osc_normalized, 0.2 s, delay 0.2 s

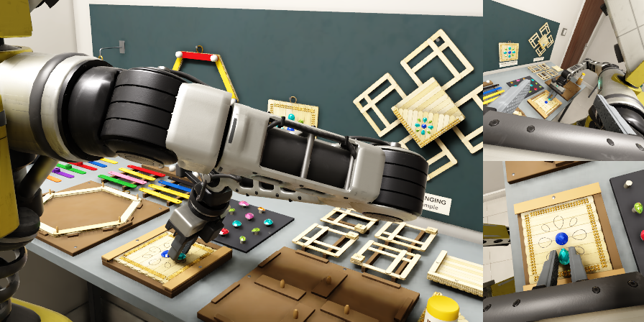R 313 -104 839, 11 49 -86, 97 -23 0, 19. L 208 249 1233, 30 -93 -22, -94 -33 12, 110. Base. Camera -388 -503 1288, 88 35 -32, 37 -93 2

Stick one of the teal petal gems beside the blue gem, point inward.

[-0.001, -0.001, -0.004, -0.004, -0.011, -0.013, 0.48, 0.000, 0.000, 0.000, 0.000, 0.000, 0.000, -1.00, 0.000, 0.000, 0.000]
